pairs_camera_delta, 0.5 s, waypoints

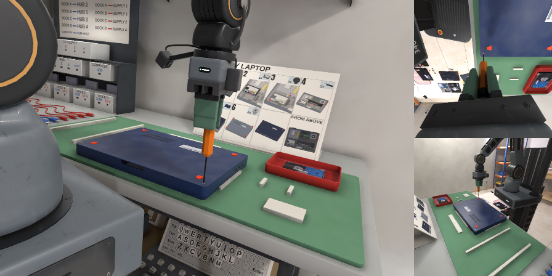R 1 -31 486, -11 96 27, 29 -23 93, 18. Base. Camera 257, 12 -96 -27

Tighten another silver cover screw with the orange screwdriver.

position x=+1 y=+0 z=+1 rotation rx=-1.1 ry=+11.3 rz=+3.2 grip=-8 | base forward=+0 left=+0 turn_left=+0.0
